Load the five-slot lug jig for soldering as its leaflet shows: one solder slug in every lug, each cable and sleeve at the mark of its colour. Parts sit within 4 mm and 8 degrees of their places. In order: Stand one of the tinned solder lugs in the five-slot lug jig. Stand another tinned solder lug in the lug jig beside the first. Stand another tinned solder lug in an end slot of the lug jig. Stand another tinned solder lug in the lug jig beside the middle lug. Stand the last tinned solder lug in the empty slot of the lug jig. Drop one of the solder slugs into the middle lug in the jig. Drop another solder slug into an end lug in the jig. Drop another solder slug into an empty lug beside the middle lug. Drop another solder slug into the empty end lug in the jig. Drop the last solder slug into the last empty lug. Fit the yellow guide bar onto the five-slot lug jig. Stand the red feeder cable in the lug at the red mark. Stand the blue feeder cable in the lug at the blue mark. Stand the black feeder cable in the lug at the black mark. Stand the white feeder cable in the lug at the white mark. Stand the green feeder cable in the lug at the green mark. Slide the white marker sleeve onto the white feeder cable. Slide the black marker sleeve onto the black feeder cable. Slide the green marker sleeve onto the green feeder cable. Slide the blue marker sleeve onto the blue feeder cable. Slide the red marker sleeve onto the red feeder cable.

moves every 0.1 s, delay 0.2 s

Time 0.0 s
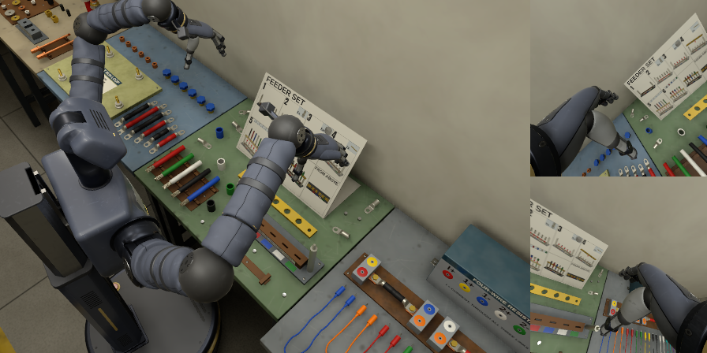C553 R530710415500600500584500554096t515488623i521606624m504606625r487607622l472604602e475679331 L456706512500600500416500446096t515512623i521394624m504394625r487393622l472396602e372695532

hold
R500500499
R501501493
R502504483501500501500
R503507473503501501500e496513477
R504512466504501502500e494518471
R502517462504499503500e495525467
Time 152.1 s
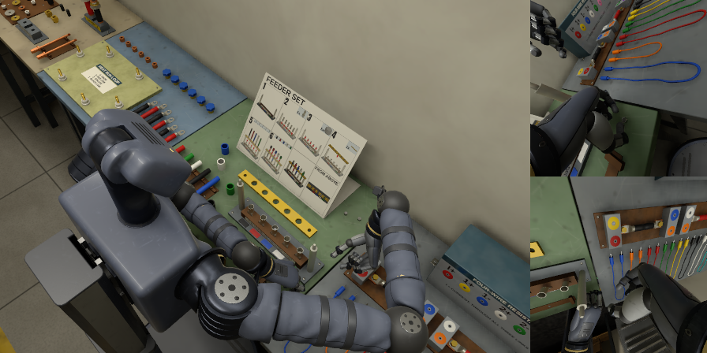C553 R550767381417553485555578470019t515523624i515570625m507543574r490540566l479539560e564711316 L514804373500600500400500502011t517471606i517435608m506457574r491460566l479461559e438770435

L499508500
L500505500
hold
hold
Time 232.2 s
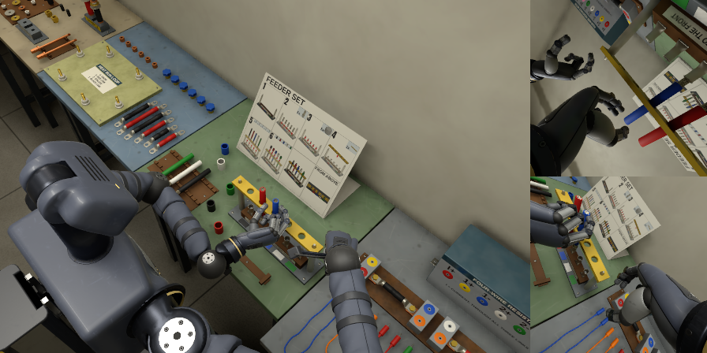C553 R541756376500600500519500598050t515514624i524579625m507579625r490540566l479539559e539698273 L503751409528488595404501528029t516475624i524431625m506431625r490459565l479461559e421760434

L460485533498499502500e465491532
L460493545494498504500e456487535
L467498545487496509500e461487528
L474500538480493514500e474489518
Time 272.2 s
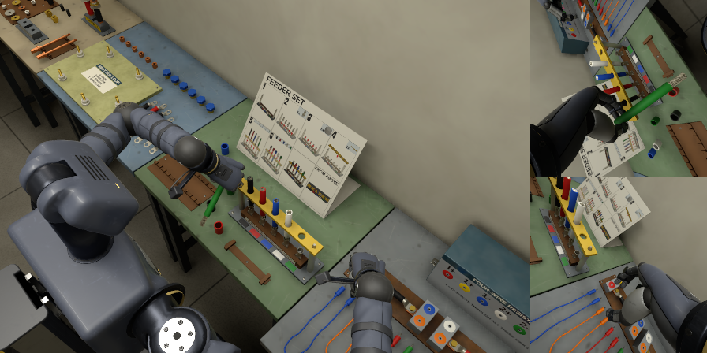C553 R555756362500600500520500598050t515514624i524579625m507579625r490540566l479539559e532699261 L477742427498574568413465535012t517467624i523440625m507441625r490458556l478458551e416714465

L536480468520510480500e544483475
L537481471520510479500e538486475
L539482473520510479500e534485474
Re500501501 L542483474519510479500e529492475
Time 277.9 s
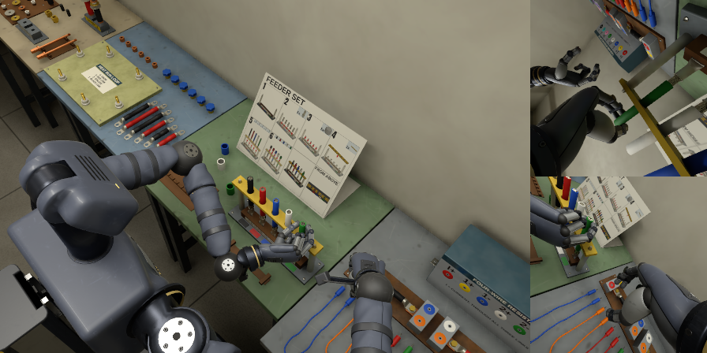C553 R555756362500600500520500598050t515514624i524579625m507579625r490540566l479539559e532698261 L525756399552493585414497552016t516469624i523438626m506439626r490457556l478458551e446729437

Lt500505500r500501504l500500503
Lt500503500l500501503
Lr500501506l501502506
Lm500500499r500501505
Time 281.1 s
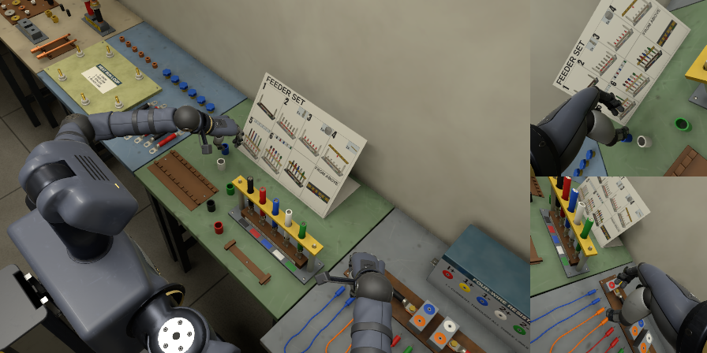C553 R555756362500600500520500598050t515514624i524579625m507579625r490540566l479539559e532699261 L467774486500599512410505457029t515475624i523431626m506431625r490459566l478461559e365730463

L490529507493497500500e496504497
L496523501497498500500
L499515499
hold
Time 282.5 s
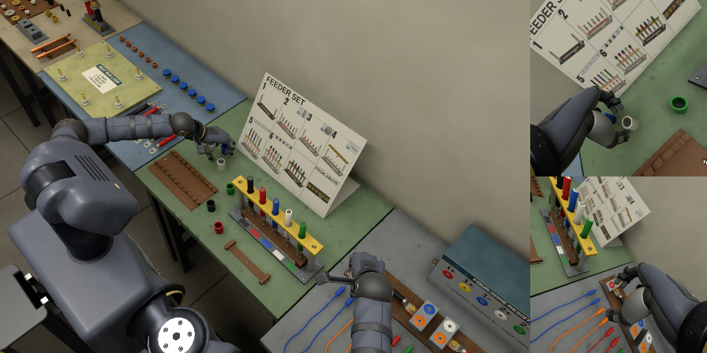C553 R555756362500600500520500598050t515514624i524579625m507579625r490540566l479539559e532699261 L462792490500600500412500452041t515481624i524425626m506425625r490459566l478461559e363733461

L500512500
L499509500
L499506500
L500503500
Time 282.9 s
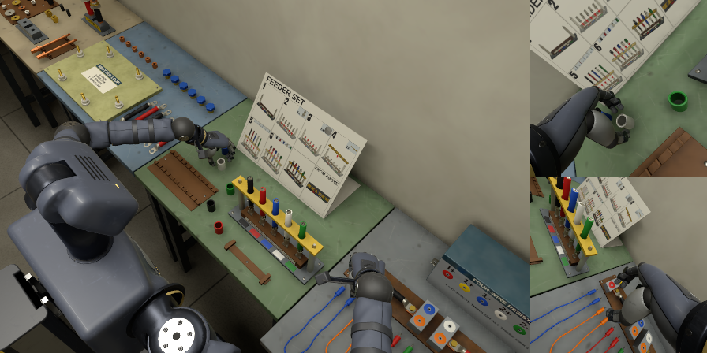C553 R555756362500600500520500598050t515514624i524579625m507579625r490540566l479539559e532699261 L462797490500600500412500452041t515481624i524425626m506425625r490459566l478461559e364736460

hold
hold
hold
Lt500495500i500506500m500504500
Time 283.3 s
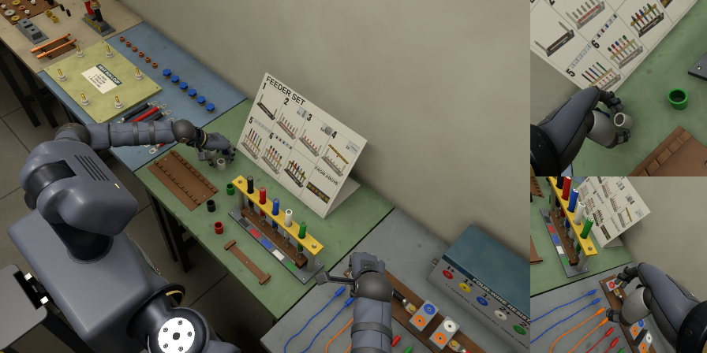C553 R555756362500600500520500598050t515514624i524579625m507579625r490540566l479539559e532699261 L462798490500600500412500452041t515481624i524425626m506425625r490459566l478461559e364736460

hold
Lt500495500i500506500m500504500
Lt500496500i500506500m500504500
Lt500496500i500506500m500504500
Lt500496500i500506500m500504500
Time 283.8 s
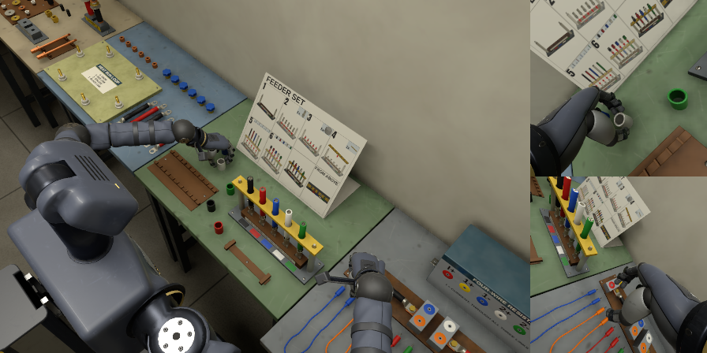C553 R555756362500600500520500598050t515514624i524579625m507579625r490540566l479539559e532699261 L462798490500600500412500452029t515475624i524433626m506430625r490459566l478461559e364736460

Lt500496500i500506500m500504500
Lt500501500i499501499m500504500
Li499500499m500504500
Lm500505500
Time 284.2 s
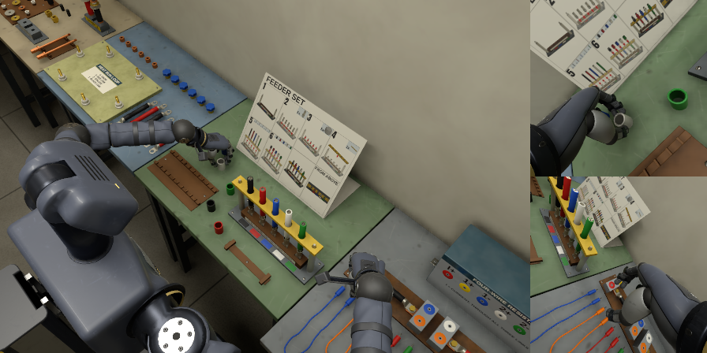C553 R555756362500600500520500598050t515514624i524579625m507579625r490540566l479539559e532699261 L462798490500600500412500452023t515474625i524437626m506435625r490459566l478461559e364736460

Lt501495499i500503500m500500499
Lt501488498i500505499m500501499r500500498l501500499
Lt501484496i499507498m500503498r500500497l501500497
Lt501489498
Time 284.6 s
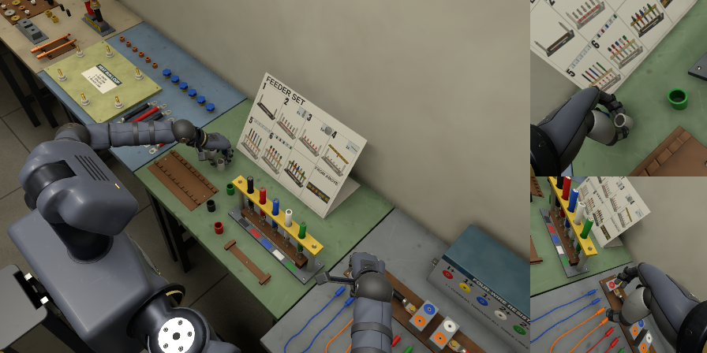C553 R555756362500600500520500598050t515514624i524579625m507579625r490540566l479539559e532699261 L462798490500600500412500452022t515473624i524437626m506436625r490459566l478461559e364736460

R497500503 L500495500r500500497l501500497
R492500508 L500487500r500500497
R487500514 L501475499l500500498
R481499520 L501464498500501500500r500500497l500500498
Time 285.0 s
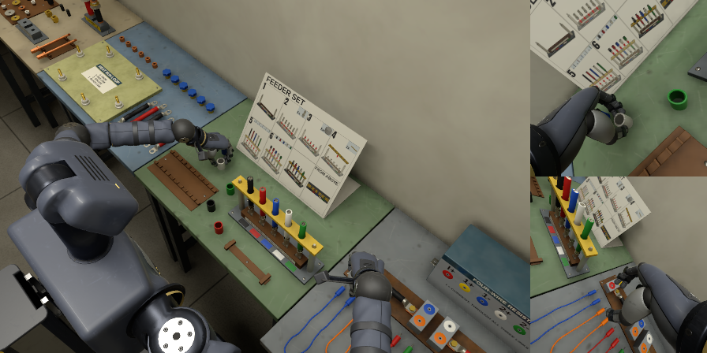C553 R553756364500600500520500598050t515514624i524579625m507579625r490540566l479539559e533698262 L462796490500600500412500452020t514472624i524438625m506436625r490460562l479461556e363735460

R478499522 L505455493
R479500522 L511449486500502500500r499500497l500499498
R483500518e509495517 L517447477500502500500e505494505
R487500514500499500500 L522450469500503501500e520489510
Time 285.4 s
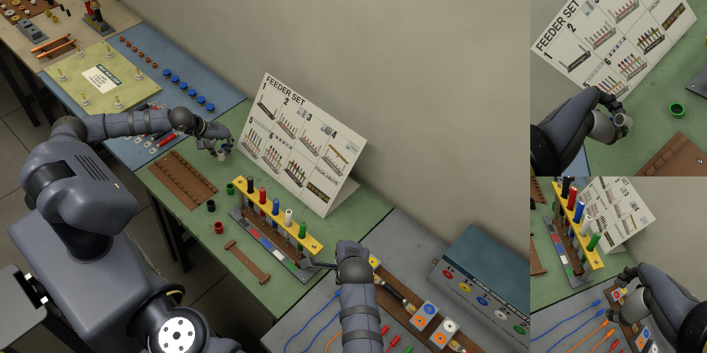C553 R545756373500600500520500598050t515514624i524579625m507579625r490540566l479539559e537698269 L464778487500600500412500453020t514472625i524438625m506436625r490460559l479460553e363730462

R492500508 L526454464500503501500t502489497r500499498l500499499e528492510
R497500503500500500500 L529458461500503500500t502487497i499507498m500505499e535496508
L530463458499503500500t502486496i499508498m500505498r500499499l500499499
L531467456499503500500t502485496i499509498m500506498r500498499
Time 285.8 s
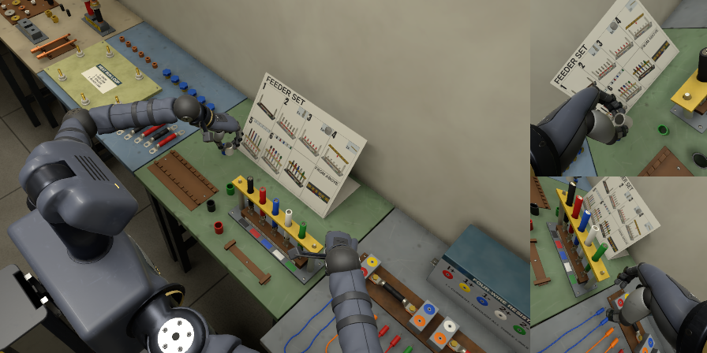C553 R541756377500600500519500598050t515514624i524579625m507579625r490540566l479539559e539697273 L475757472500600501410500457020t514472624i524438625m506436625r490459557l478459552e374727466

L533470454500503500500t502488497i499508498m499505498
L534472453500503500500t502490498i498507498m499504499
L534475452500503500500
L534478452500503500500
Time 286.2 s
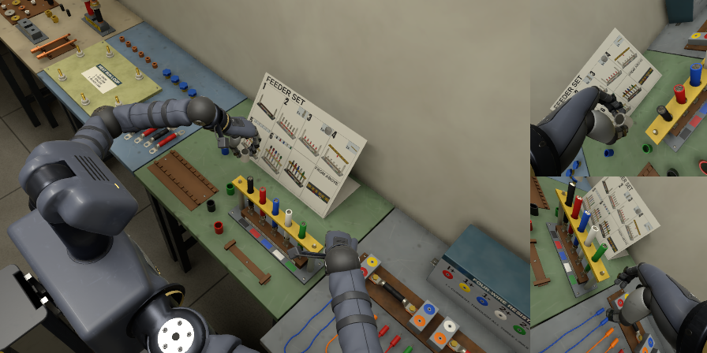C553 R541756377500600500519500598050t515514624i524579625m507579625r490540566l479539559e539697273 L491743450500600500408500461020t515472624i524438626m506437625r490457556l478459551e395726467

L535480451499503500500m500503499e554488488
L536482450499503500500
L535487451500502500500
L533493453500502500500
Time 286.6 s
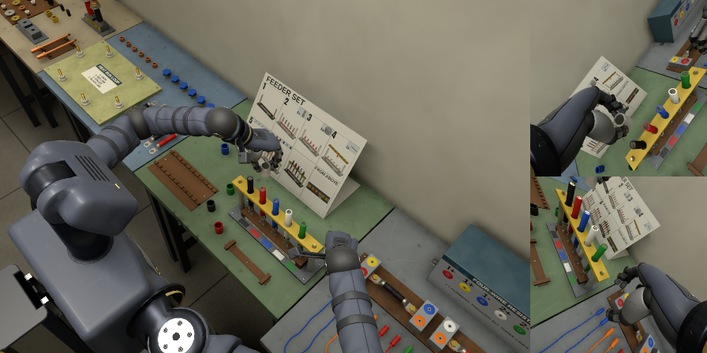C553 R541756377500600500519500598050t515514624i524579625m507579625r490540566l479539559e539697273 L506734428500600500406500465020t515472625i524438626m506437625r490457556l478459551e419721462

L528503461500502500500
R499500500 L520513472500502499500
L511520484
L504519494
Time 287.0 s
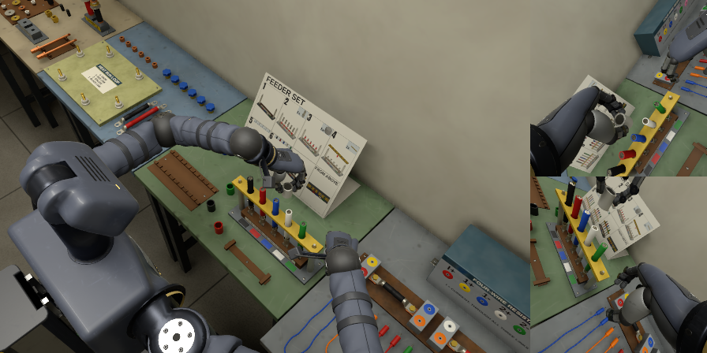C553 R541756376500600500519500598050t515514624i524579625m507579625r490540566l479539559e539697273 L517737413500600500405500468020t515472625i524438626m506437625r490457556l478459551e435720452

L500514499
hold
hold
hold
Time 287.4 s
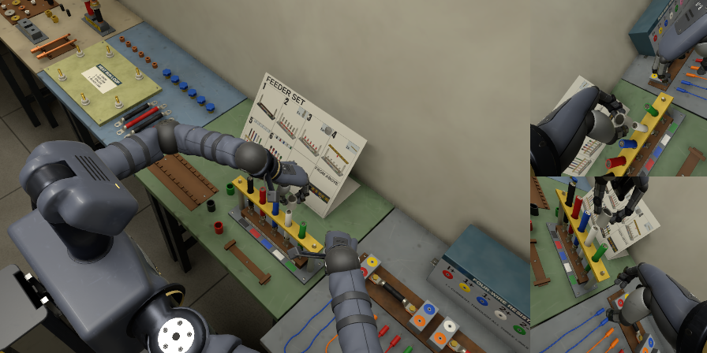C553 R541756377500600500519500598050t515514624i524579625m507579625r490540566l479539559e539697273 L518742413500600500405500468020t515472625i524438626m506437625r490457556l478459551e435724451

R500500500 L498500496
L496501493t500490498
L496502493
L497503495
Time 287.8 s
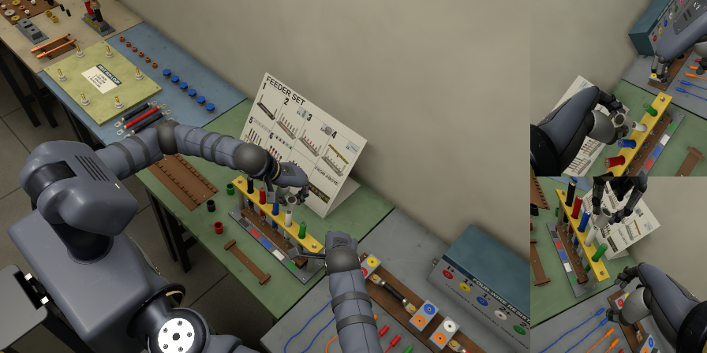C553 R541756377500600500519500598050t515514624i524579625m507579625r490540566l479539559e539697273 L517742411500600500405500468020t515473625i524438626m506437625r490457556l478459551e435724451

L498504497
L499505499
L500505500
L500504500
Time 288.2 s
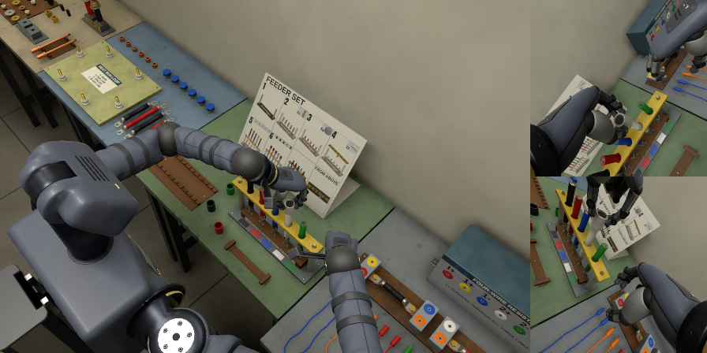C553 R541756376500600500519500598050t515514624i524579625m507579625r490540566l479539559e539697273 L516744410500600500405500468020t514473625i523438626m506437625r490457556l478459551e435725450

L500503500t502489497
L500502501
hold
L499501500
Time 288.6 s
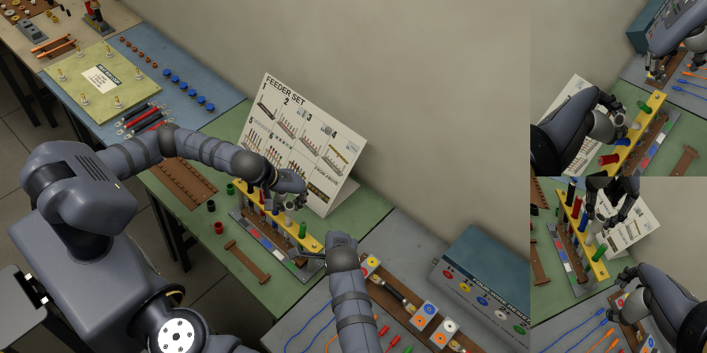C553 R541756376500600500519500598050t515514624i524579625m507579625r490540566l479539559e539697273 L516745410500600500405500468020t514472624i523438626m506437625r490457556l478459551e435726450

hold
hold
L500503500
L500508500
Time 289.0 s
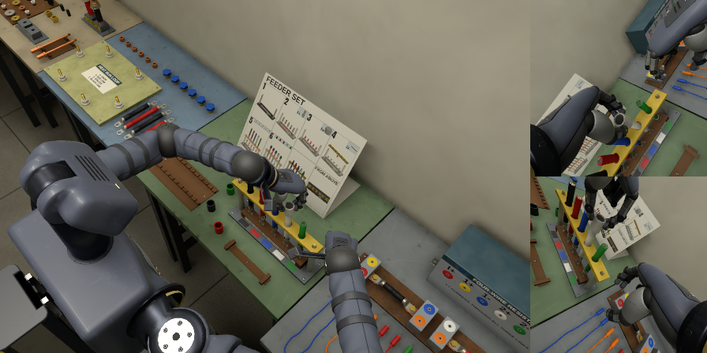C553 R541756377500600500519500598050t515514624i524579625m507579625r490540566l479539559e539697273 L516746410500600500405500468020t514472624i523438626m506437625r490457556l478459551e434726450

L500514500e496505501
L500518500e495506501
L500519499
L500518499
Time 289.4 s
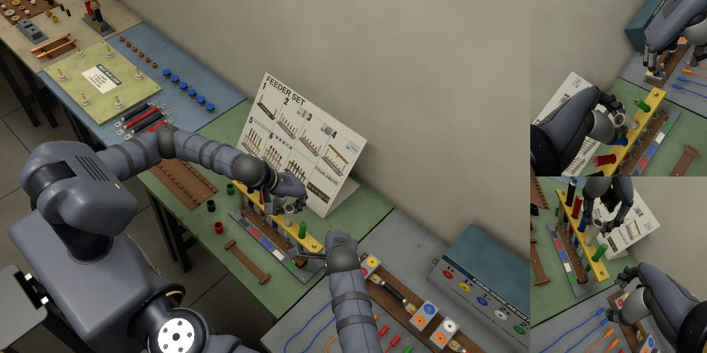C553 R541756377500600500519500598050t515514624i524579625m507579625r490540566l479539559e539697273 L516751410500600500405500468020t514472624i523438626m506437625r490457556l478459551e433728451

L500516500
L500513500
L500508500
L500505500t503490498i499508498m501503499
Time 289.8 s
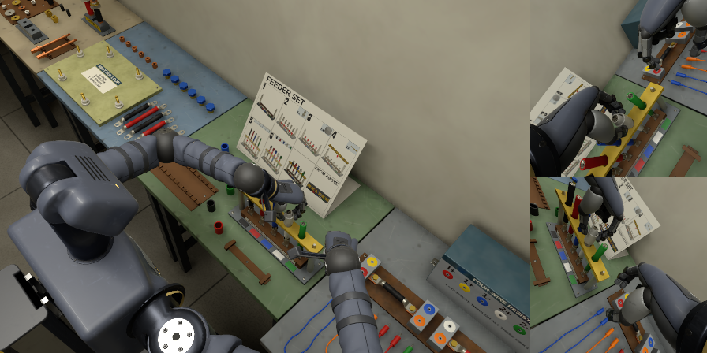C553 R541756376500600500519500598050t515514624i524579625m507579625r490540566l479539559e539697273 L516758409500600500405500468020t514472624i523438626m506437625r490457556l478459551e431732450

hold
hold
hold
Lt501495499i499504499m500501500
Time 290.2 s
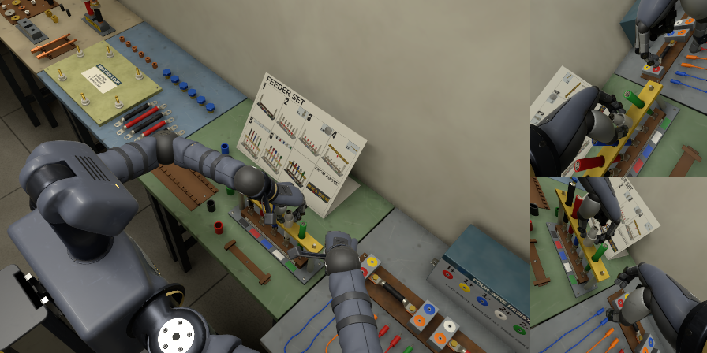C553 R541756376500600500519500598050t515514624i524579625m507579625r490540566l479539559e539697273 L516759409500600500405500468020t515473625i524438626m507437625r490457556l478459551e431733450

Lt499500500i499500500m499500500
Lt500501500i500498500m500498500
Lt500502500i500497500m500497500
Lt500503500i500496500m500496500
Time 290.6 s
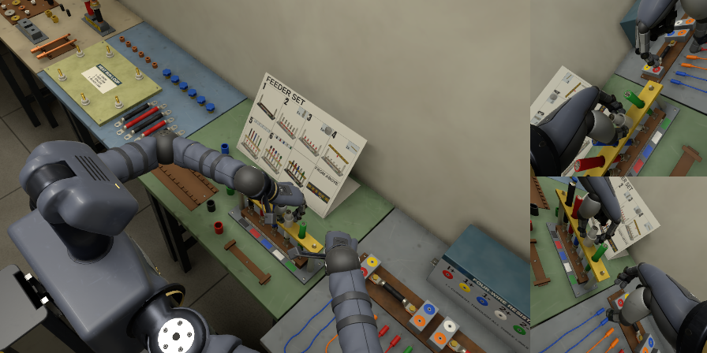C553 R541756376500600500519500598050t515514624i524579625m507579625r490540566l479539559e539697273 L516759409500600500405500468024t514474625i524436626m506435625r490457556l478459551e431733450

Lt500507500i500491500m500493500r500501502l500501501
Lt501505500m500493500r500503503l500501504
Lr500502506l500501503
Lr500501504l501501505
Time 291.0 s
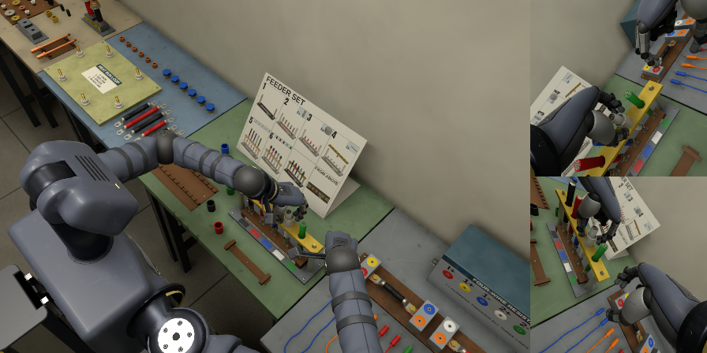C553 R541756376500600500519500598050t515514624i524579625m507579625r490540566l479539559e539697273 L517759409500600500405500468036t514480625i524429626m506429625r490459558l478459553e431733450

hold
Lr500500502l500500503
Lt500499500r500500502l500500502
L499496500r500500502
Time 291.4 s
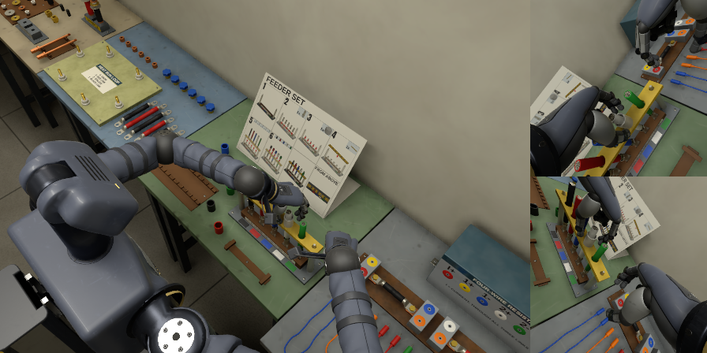C553 R541756376500600500519500598050t515514624i524579625m507579625r490540566l479539559e539697273 L517759409500600500405500468039t515480625i524427626m506427625r490460563l478460558e431733450

L499489500r500500502
L500481500r500500502l501500501
L500475499r500500502
L494470499
L484468497
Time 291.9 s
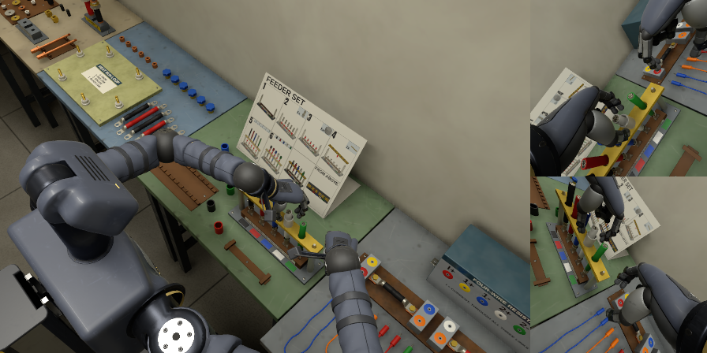C553 R541756377500600500519500598050t515514624i524579625m507579625r490540566l479539559e539697273 L516754409500600500405500468038t515479625i524427626m506427625r490460565l479460559e433729450

L468476497500501500500e489491512
L450492497e474501518
L440506502500502500500
L438516509
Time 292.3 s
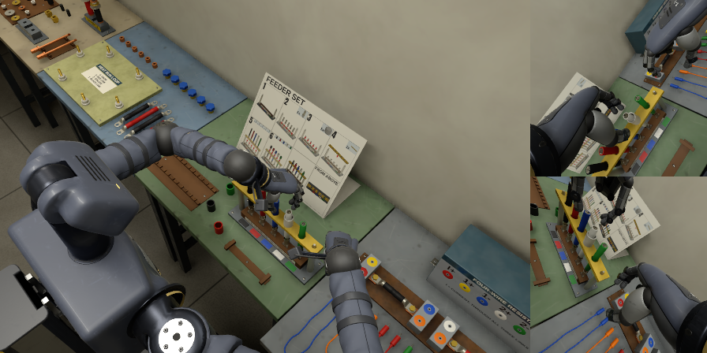C553 R541756376500600500519500598050t515514624i524579625m507579625r490540566l479539559e539697273 L503743408501600500405501469038t515479625i524427626m506427625r490460566l479460559e428726455

L441523516499502501500
L446528522499502501500
L451531528500502501500
L456533534500502501500
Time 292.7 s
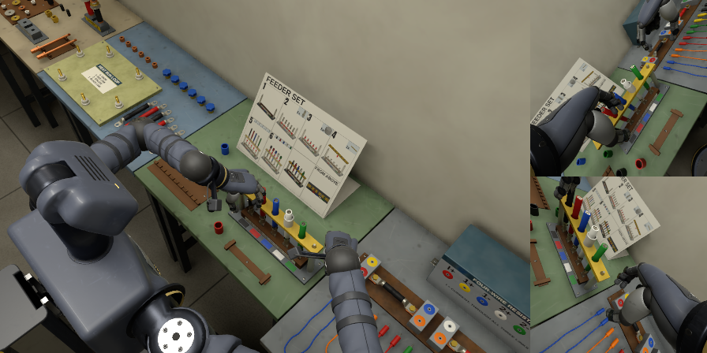C553 R541756377500600500519500598050t515514624i524579625m507579625r490540566l479539559e539697273 L481750413501600499404501471038t515479625i524427626m506427625r490460566l479460559e403733463

L462534539500502501500e417490502
L469536543500502501500e425483497
L477537543500502500500e440482493
L484537541
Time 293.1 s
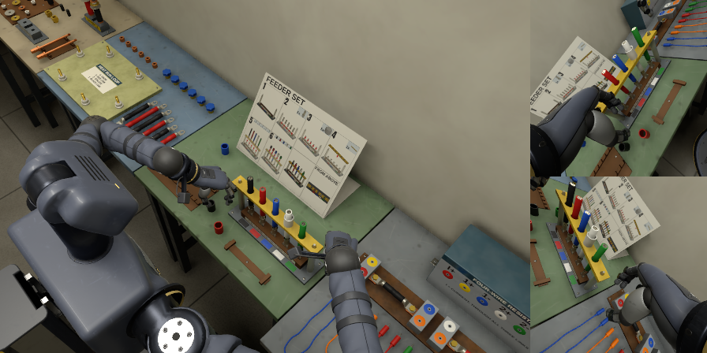C553 R541756377500600500519500598050t515514624i524579625m507579625r490540566l479539559e539697273 L463764428500600500403500474038t515479625i524427626m506427625r490460566l479460559e368730464

L490536534501501500500
L494534525
L498529515
L500523506500500500500
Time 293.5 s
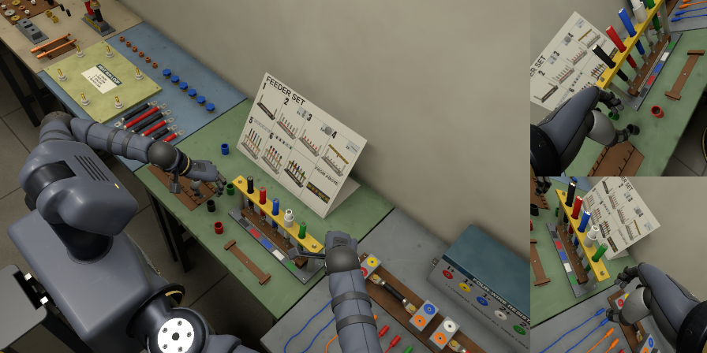C553 R541756377500600500519500598050t515514624i524579625m507579625r490540566l479539559e539697273 L457780444500600500403500476038t515479625i524427626m506427625r490460566l479460559e355727460

L500515500
hold
hold
hold
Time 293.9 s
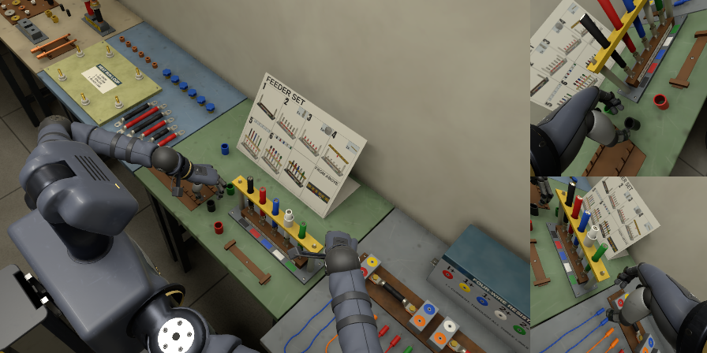C553 R541756377500600500519500598050t515514624i524579625m507579625r490540566l479539559e539697273 L456789447500600500403500476038t515479625i524427626m506427625r490460566l479460559e355729460

hold
L500505500t500502500i500498500m500498500
L500510501
L500514500m500499500
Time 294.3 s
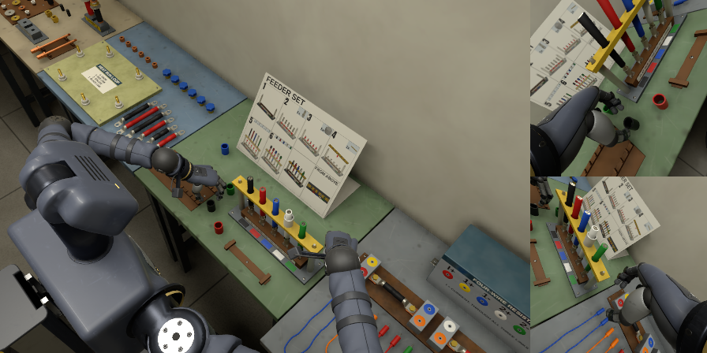C553 R541756377500600500519500598050t515514624i524579625m507579625r490540566l479539559e539697273 L456789447500600500403500476038t515480625i524426626m506426625r490460566l479460559e355729459

L500515500
L500514500
L500512500
L499509500
